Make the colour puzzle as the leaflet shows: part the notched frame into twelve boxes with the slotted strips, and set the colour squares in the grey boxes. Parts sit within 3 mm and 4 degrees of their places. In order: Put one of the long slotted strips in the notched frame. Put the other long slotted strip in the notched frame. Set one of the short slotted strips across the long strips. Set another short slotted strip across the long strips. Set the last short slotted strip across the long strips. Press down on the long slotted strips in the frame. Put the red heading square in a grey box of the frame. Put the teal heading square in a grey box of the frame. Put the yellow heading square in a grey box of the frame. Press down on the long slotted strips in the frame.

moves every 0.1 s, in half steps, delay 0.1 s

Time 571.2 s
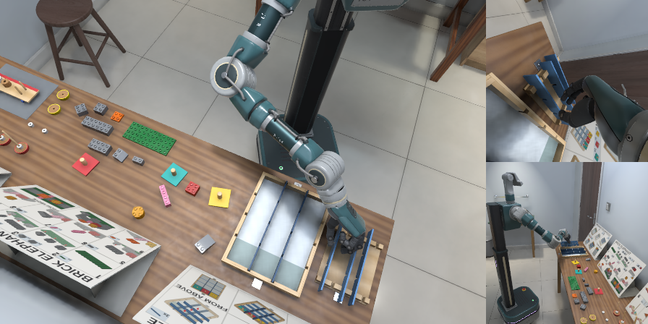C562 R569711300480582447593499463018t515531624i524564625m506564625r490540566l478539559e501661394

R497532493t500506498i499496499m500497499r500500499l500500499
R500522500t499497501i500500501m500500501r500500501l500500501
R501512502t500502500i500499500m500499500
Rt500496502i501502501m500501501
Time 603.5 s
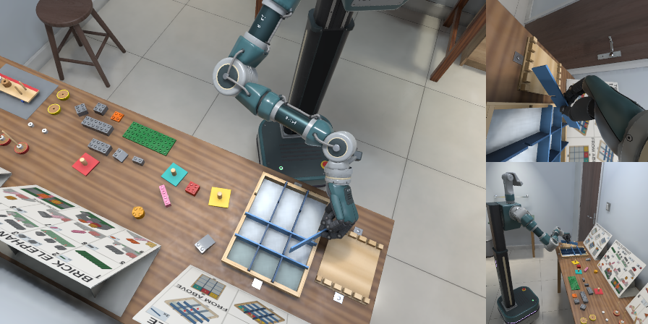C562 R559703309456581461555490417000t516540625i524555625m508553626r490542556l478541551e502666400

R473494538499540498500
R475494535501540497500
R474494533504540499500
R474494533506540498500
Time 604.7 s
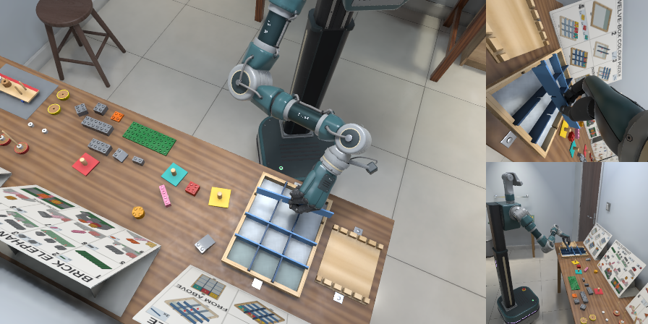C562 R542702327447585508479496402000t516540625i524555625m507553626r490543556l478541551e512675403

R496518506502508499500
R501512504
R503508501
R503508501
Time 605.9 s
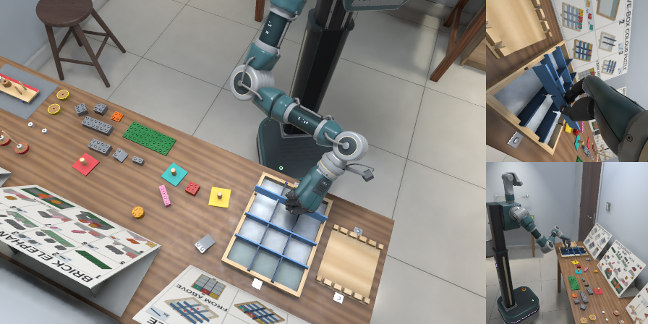C562 R540707328448585514471498404000t516540625i523555625m509552625r490543556l478541551e514676404

R501518502503502501500
R503514503
R503512503
R504508500
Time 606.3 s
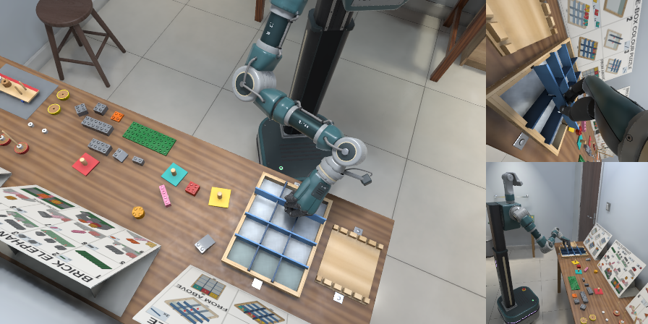C562 R540712328448584517470501405000t516540625i523555625m509552625r490543556l478541551e515676404

R508502499
R508500499499500498500
R504502500t499518493i500494498m496488493
R503506501499500496500
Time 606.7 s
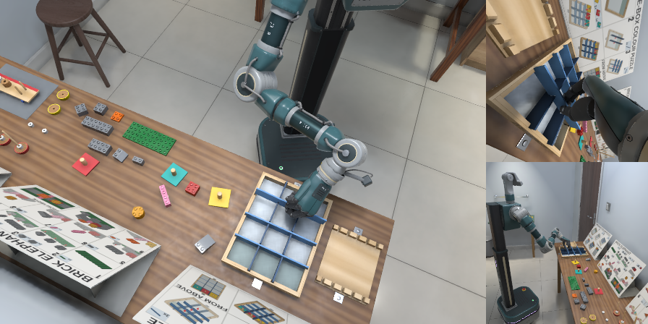C562 R541713328448584517470501405000t516540625i523555625m509552625r490543556l478541551e516677404

R501506502498500494500
R499506503m502490495
R497506503497500497500
hold
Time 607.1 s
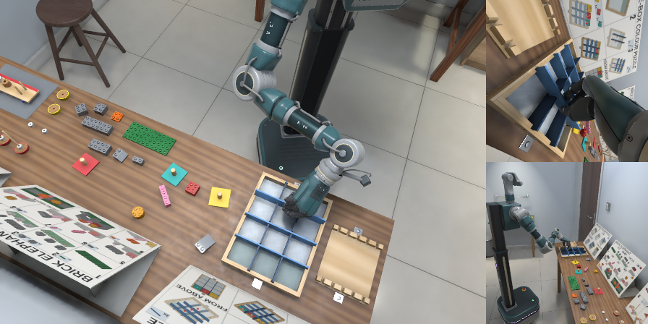C562 R541714328451586516470501404000t515540625i524555625m503552625r490543556l478541551e515677405

R500502504
hold
hold
hold
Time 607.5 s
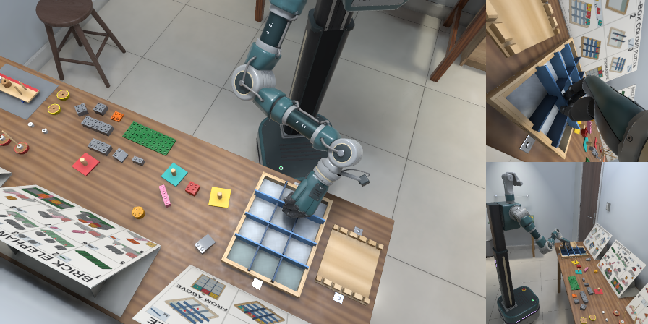C562 R541715328452586515470500405000t515540625i525555625m504552625r490543556l478541551e515677406

R502506499507500497500
R501514497513500495500
R499516498
R500510500
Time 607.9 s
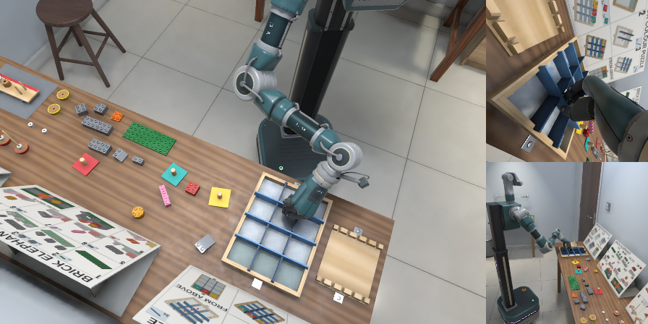C562 R541717328454586520470506405000t515540625i525555625m504552625r490543556l478541551e516677405

R501506502
R501504502500500500500t499514495i498495498m501492495
Rt500505499i499498500m500497499
Rt500499500i500501500m500501500
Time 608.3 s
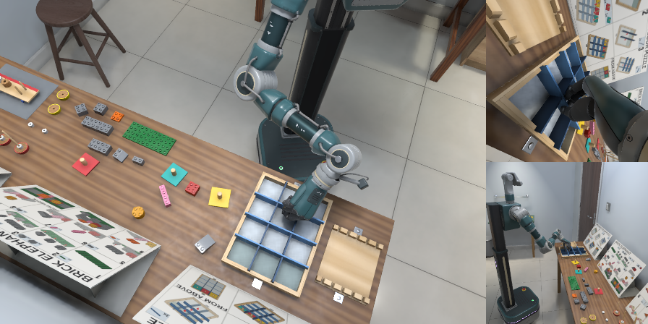C562 R541718328454586520470506405000t515540625i524555625m505552625r490543556l478541551e516677405

Rt500499500i501502500
Rt500499500i501502500m499502500
Rt500498499i501503500m499503500
Rt500494499i500507500m499506500r500499501l500499501
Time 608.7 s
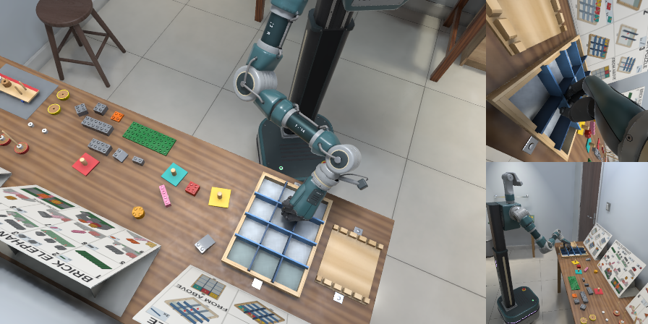C562 R540718328454586520470506405003t515537625i525557625m504554625r490543556l478541551e516677405

Ri500508500m501507500r500500503l500499504
Rt500496500i500508500m502505500r500499504l500499503
Rt500499500i499506500r500499507l501499506
Rl501499504
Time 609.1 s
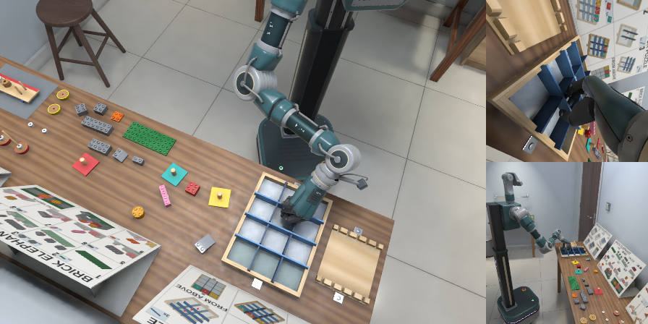C562 R540718328454586520470506405016t515532624i524564625m505561625r490542559l478540554e516677405

Rr500499504l501499504
Rr500499503
hold
Ri500500501
R501496502i500499501
R501478502i500498501
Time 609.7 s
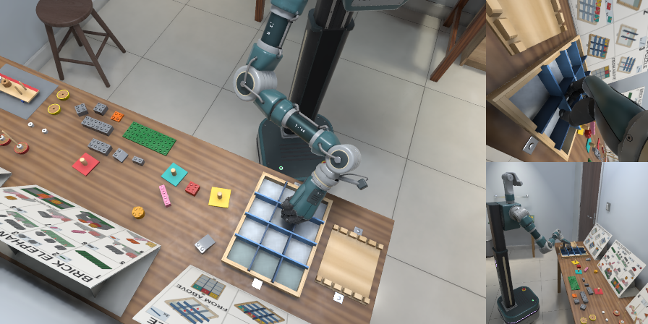C562 R540718328454586520470506405017t515532624i523566625m506561625r490540566l479539559e516677405

R501456502
R502436499i501497499e489484481
R503428501i501496499
R501436502
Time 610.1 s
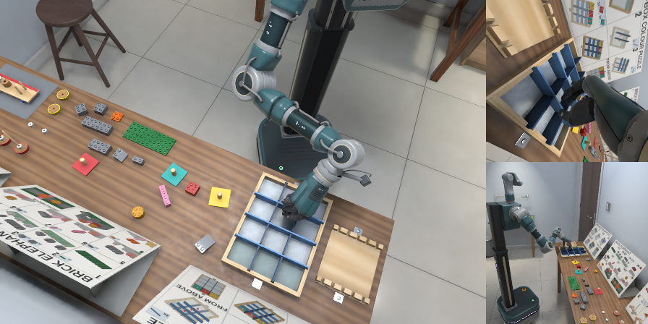C562 R540711328454586520470506405016t515532624i523564626m506561625r490540566l479539559e515676404

R501452502
R501474502
hold
hold
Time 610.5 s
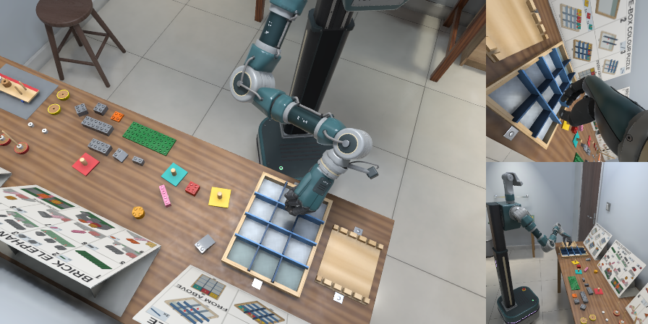C562 R540701328454586520471506405014t515532624i524561625m506561625r490540566l479539559e514674401

R503498501
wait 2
Rt500499500i500502501
Rt500490502i499513503m500493494
Rt500474502i497528502m499482476
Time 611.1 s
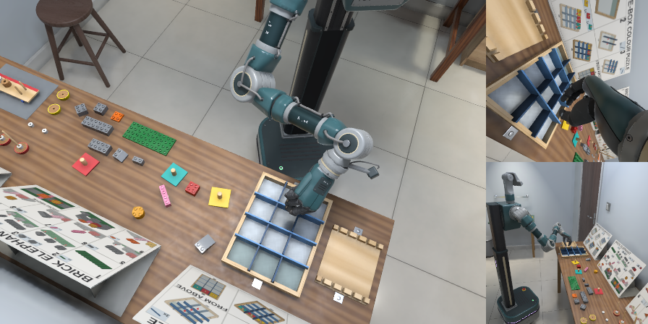C562 R540701328454586520470506405015t515531624i524563626m506561625r490540566l479539559e514674401

Rt500463500i494537499m500484461
Rt500466497i495531496m500492463
Ri494518496m501500474
Rm501500488
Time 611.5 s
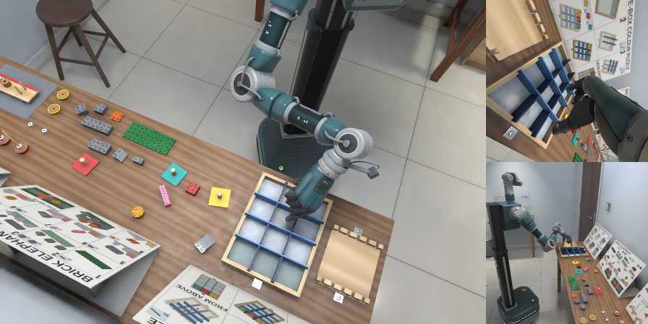C562 R540701328454586520470506405059t515497626i519599626m505543587r490540566l479539559e514674401

Rm501500494
hold
Rm500500499
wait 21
R478502504495504498500t500506502i499493502
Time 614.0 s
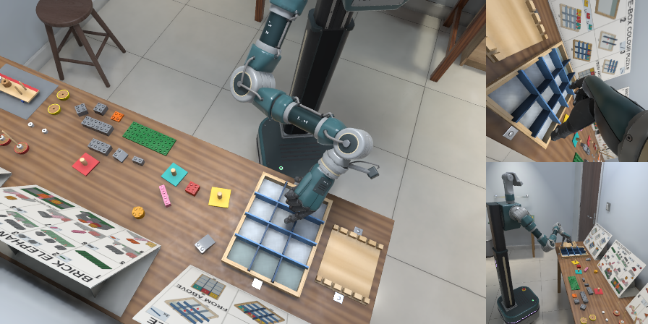C562 R540701328454586520470506405072t515488623i516606624m506544574r490540566l479539559e514674401

R453506505490510495500t500511502i499487502
R426512506483518494500t500515501i499483501
R409514508480522492500i500488500
R399514514478526491500t500508499i500490499
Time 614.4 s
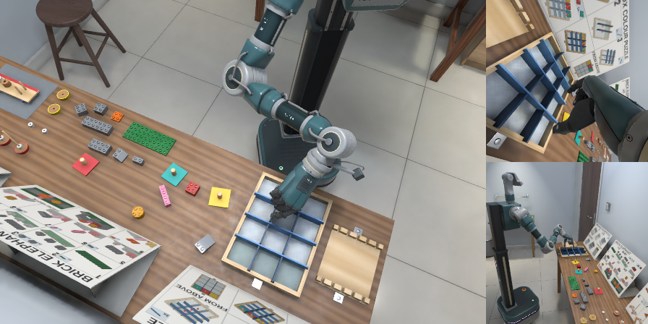C562 R530703328458589516462499407051t515501625i515590626m506544574r490540566l479539559e508674406

R394512518475528490500t500509500i500489500e436488562
R391512523475528490500t500513500i500488500
R388508527475528490500t500512500i500487500
R390508532477528489500t500510500i500490500
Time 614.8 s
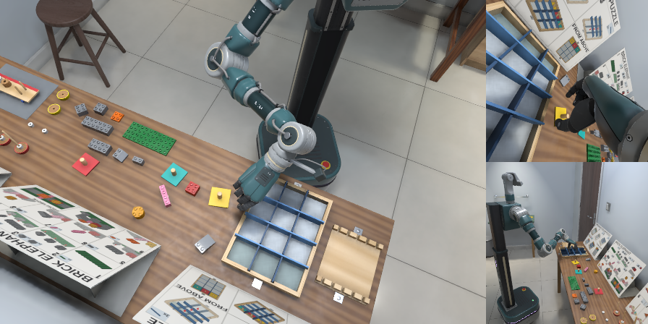C562 R508706332468594508445488417032t515513625i515577625m506544574r490540566l479539559e496672418

R394506535477530489500t500509500i500495500
R394504537477530489500t500498500i500499500
R393502540477530489500t501504499i501493499m500500499r500500499e461474568
R392502542477530489500t500502500i500498500m499500500r500500501e465472566
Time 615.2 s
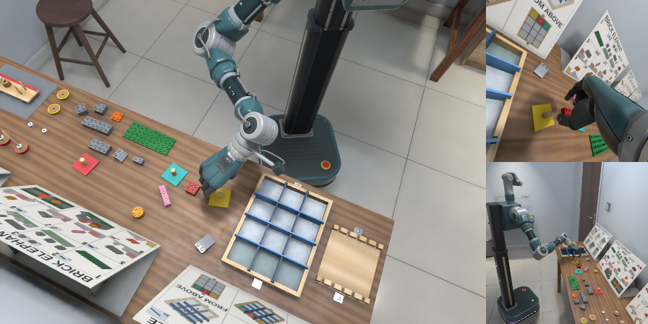C562 R486707338476597498428481433022t515520625i515570625m506543574r490540566l479539559e487669433

R395502543478530491500t500505500m500500501r500500501
R395502545479530491500t500502500i500499500m500500501r500500501
R396500547479530489500t501508498i501492498m500500498r500500498l500500499
R396498547479530489500t500502500i500498500m500500499r500500499l500500501e496490553
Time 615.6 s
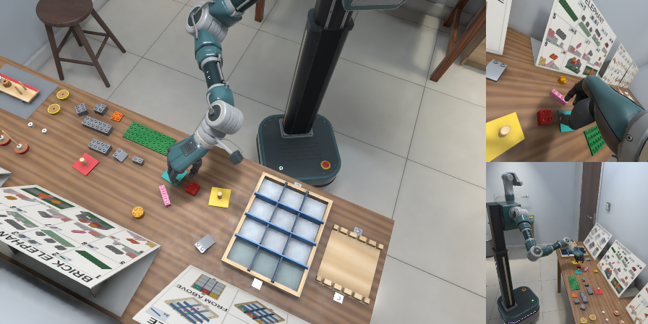C562 R467708345482598488416478451017t515524624i515568625m506543575r490540567l479539559e482664447

R399498548479532491500i500503500m500500501e500494547
R399498548479532491500i499505501m500500501r500500501l500500501e504496539
R399500548479530491500e506500534
R399498548479530491500e505502526
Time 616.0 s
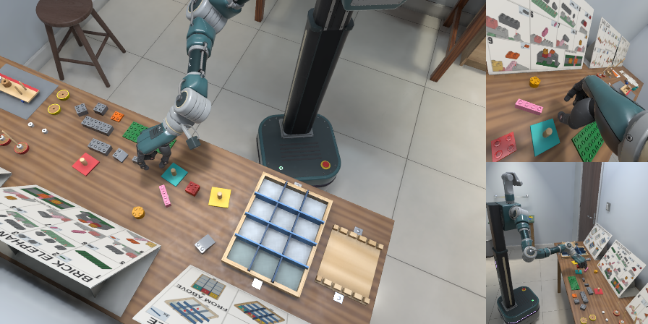C562 R443707355487596475405481476015t515526624i515568625m506543574r490540566l478539560e481663457

R399498550479532491500e507504519
R399496550479532491500e506502511
R401496550481532490500e503500503
R402498551481532490500e499500496
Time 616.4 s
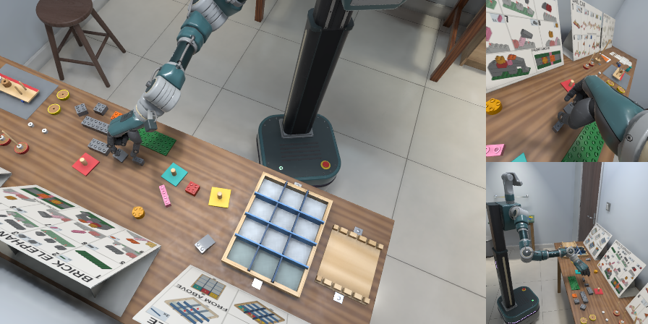C562 R421707365488593464401487500015t515526624i515568625m506543574r490540566l478539560e483663461

R404498551482532492500e497500491
R410498546482530492500e494498485
R421496540485526493500e490496480
R442496532488520496500e491494482
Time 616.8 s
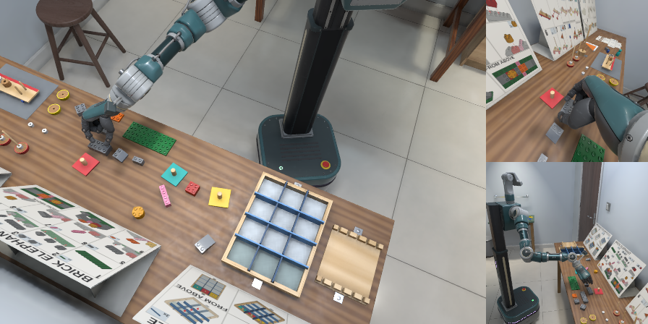C562 R402707374486588455403496522015t515526624i515568625m506543574r490540566l478539560e482663460

R463496522493514498500
R481498511496508500500
R491498505
R497498503500502500500
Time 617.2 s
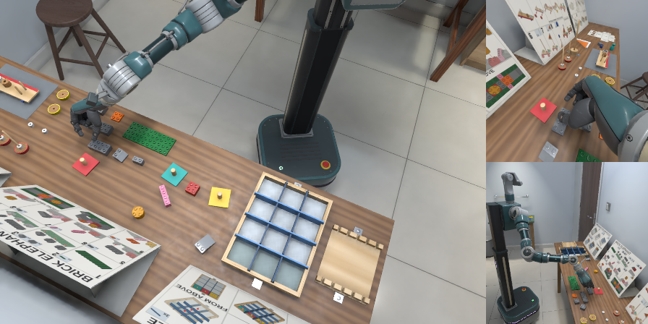C562 R394707378484586452405499531015t515526624i515568625m506543574r490540566l478539560e481662458

hold
hold
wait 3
R504500499
hold
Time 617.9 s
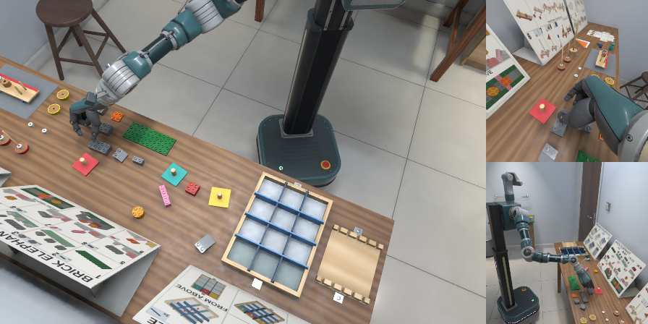C562 R394706378483586452405499531015t515526624i515568625m506543574r490540566l478539560e481662458

hold
R503498501
hold
R502498499
R499506485
R494514468
R491522452
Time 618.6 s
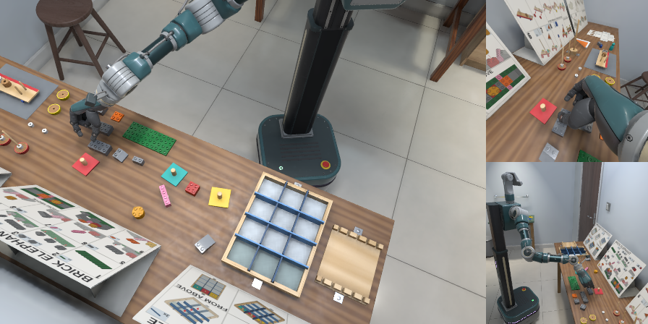C562 R393707377483586452405499531015t515526624i515568625m506543574r490540566l478539560e481662456

R489526447500498500500t500502500i500498500
R491528454t500505499i500496499
R494530468t500502500i500499500
R497526480t500505499i500496499r500500499l501500499
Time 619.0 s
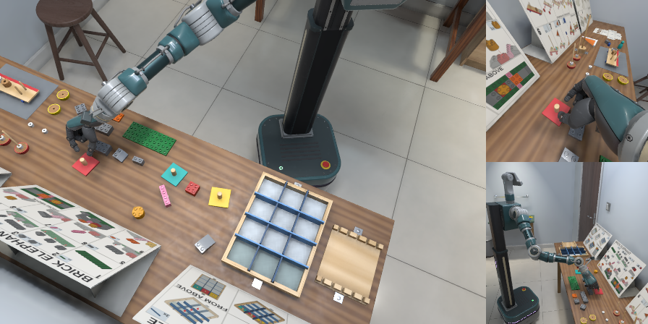C562 R391712368484586452405499531014t515527624i515567625m506543574r490540566l478539560e480662445

R500520487t500510498i501491498m500500497r500500497l501500497
R502512493t500501500i500499500m500501500r500501500l501500500
R501506497t500496501i500503501m500500501r500500501l500500501
R503504501t499493502i499506502
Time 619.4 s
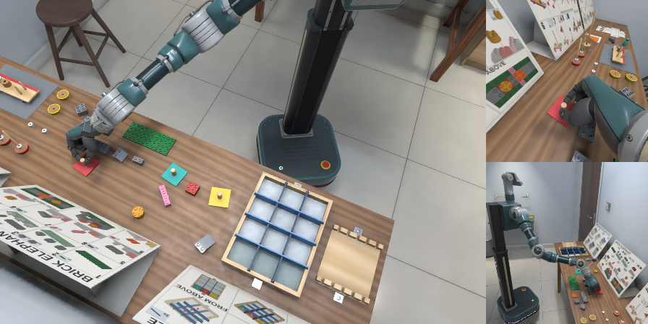C562 R390717364484586452405499531003t515534623i516561624m506543572r490540564l479539558e480662439

R503500501i499503501m500500501
R503498501t500498500
Ri500499500
hold
hold
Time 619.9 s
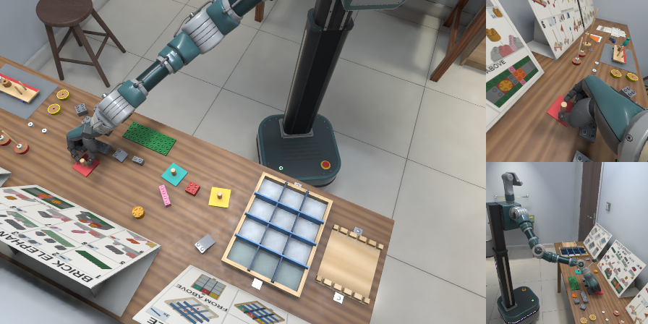C562 R390718363484586452405499531012t515527624i515566626m506543574r490540566l479539560e480662438

hold
hold
hold
R503496503
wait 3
R503498501
R502498499t500503500i500496500
Rt500505500i500494500
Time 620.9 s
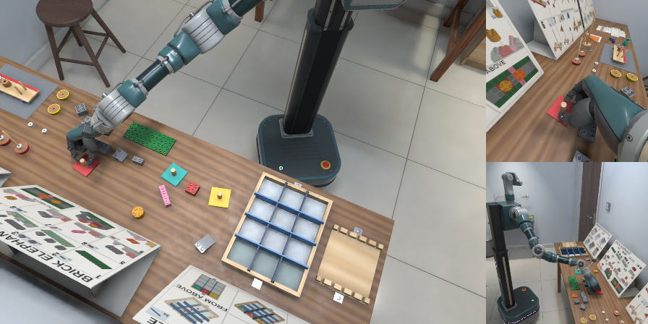C562 R390718364484586452405499531012t515527624i515566626m506543574r490540566l479539560e480662438

Rt500505500i500493500
Rt500505500i501493500
Rt500504500i501493500
Rt500501500i501497499
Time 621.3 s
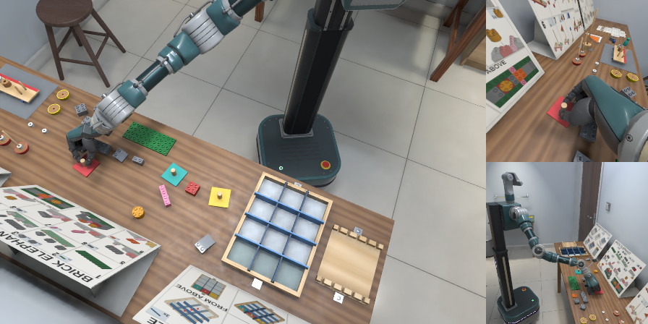C562 R390718363484586452405499531004t515532625i516559626m506543574r490540566l479539560e480662438

Rt500505498i501493497m500500499r500500499l500500499
Rt501509497i502491496m500500497r500500497l501500497
R503496501t501510497i501492497
R503482501t501510497i501491497m500500497r500500497
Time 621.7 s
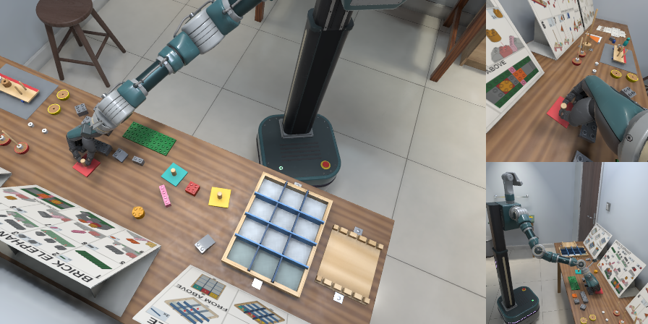C562 R390718363484586452405499531003t515532624i516557625m506544573r490540565l479539559e480662438

R503466503m500500497r500500497l501500497
R503450503m500500497e485486516
R503448503t501509498m500500497r500500497e484482514
R501452502m500500497r500500497l500500498e486484509
